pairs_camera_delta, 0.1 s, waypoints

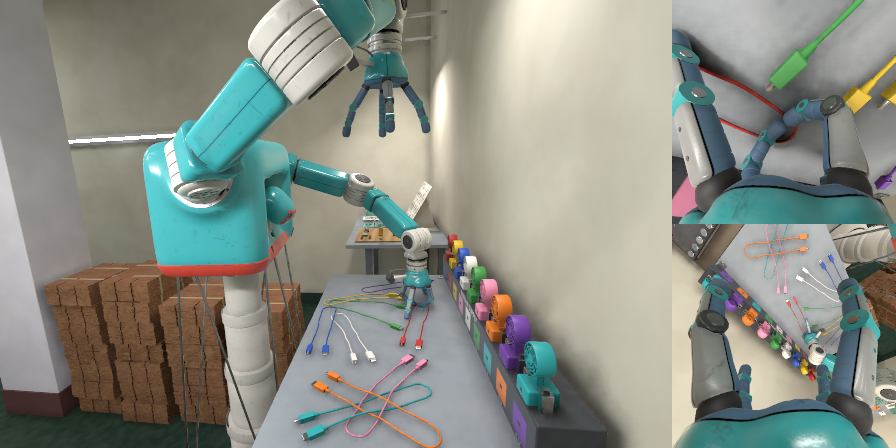R 92 -175 632, 5 98 19, 5 -20 98, 126, tips 0 -73 123, 72 0 123, 0 72 123, -72 0 123. L 251 257 1059, 5 98 19, -86 -5 51, 2, tips 0 9 107, 96 0 109, 0 -6 109, -96 0 109. Base. Camera 465, -5 -98 -19

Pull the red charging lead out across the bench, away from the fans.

R: position x=+2 y=+0 z=+0 | L: position x=-1 y=+7 z=+4 rotation rx=+0.3 ry=+0.5 rz=+0.7 grip=+2 thumb thumb_x=+0 thumb_y=+5 thumb_z=+4 index index_x=+0 index_y=+0 index_z=+0 middle middle_x=+0 middle_y=+3 middle_z=+2 ring ring_x=+0 ring_y=+0 ring_z=+0 | base forward=+0 left=+0 turn_left=+0.0
